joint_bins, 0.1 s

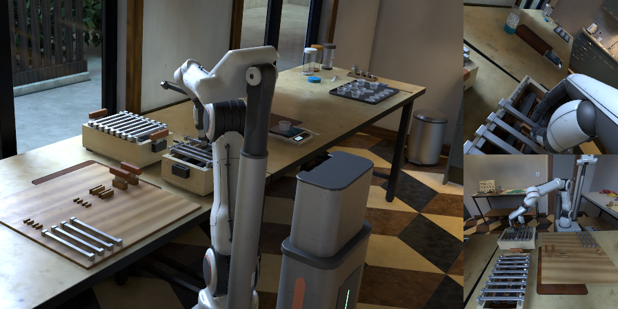R joints 41 17 79 -52 71 39, 501 -504 141, 0 -3 -100, 1 -100 3, 5, tips 21 53 176, 34 79 178, 9 78 177, -15 61 79, -31 60 72. Torso joints 237. Base. Camera -575 1062 867, 49 -79 -38, -83 -55 8

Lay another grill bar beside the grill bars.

128 128 129 128 127 129 0 128 128 128 128 128 128 128 128 128 128 128 128 128 128 128 128 128 128 128
